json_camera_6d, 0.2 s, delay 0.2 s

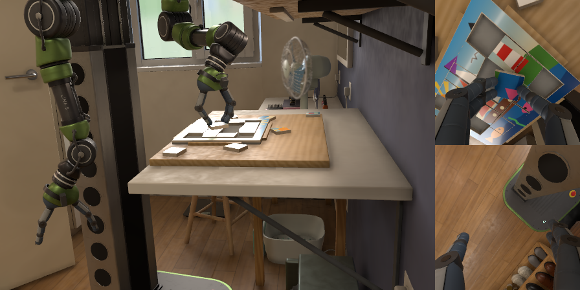R -414 239 1164, 2 93 37, 88 -19 44, 126, tips 0 -75 146, 12 74 147, -12 74 147. L -1 -76 1243, 12 96 27, -92 20 -33, 32, tips 0 24 145, 12 -24 147, -12 -24 147. Base. Camera 1166, -5 -97 -25
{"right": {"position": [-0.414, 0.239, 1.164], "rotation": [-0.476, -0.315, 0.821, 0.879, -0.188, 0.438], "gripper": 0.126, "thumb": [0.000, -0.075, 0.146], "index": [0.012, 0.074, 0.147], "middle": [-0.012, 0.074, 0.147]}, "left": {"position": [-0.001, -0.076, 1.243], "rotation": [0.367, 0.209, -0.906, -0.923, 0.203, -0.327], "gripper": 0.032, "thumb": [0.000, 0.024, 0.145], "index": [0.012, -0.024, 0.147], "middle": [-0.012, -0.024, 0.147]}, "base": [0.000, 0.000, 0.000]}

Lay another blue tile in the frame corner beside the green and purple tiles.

{"right": {"position": [-0.414, 0.239, 1.164], "rotation": [-0.476, -0.315, 0.821, 0.879, -0.188, 0.438], "gripper": 0.126, "thumb": [0.000, -0.075, 0.146], "index": [0.012, 0.074, 0.147], "middle": [-0.012, 0.074, 0.147]}, "left": {"position": [-0.070, -0.062, 1.221], "rotation": [-0.065, 0.248, -0.966, -0.991, 0.099, 0.092], "gripper": 0.017, "thumb": [0.000, 0.007, 0.139], "index": [0.012, -0.010, 0.142], "middle": [-0.012, -0.010, 0.142]}, "base": [0.000, 0.000, 0.000]}
